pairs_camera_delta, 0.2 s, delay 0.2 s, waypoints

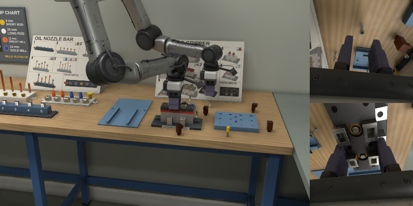R 81 3 1363, 0 94 35, -20 35 -92, 52. L 249 -51 1523, 1 94 35, -19 35 -92, 30. Base. Camera 573, 0 -93 -36

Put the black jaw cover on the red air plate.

R: position x=+0 y=+1 z=+0 rotation rx=-0.1 ry=+0.1 rz=+0.0 grip=+10 | L: position x=+0 y=+0 z=+0 rotation rx=+0.1 ry=+0.5 rz=+0.3 | base forward=+0 left=+0 turn_left=+0.0
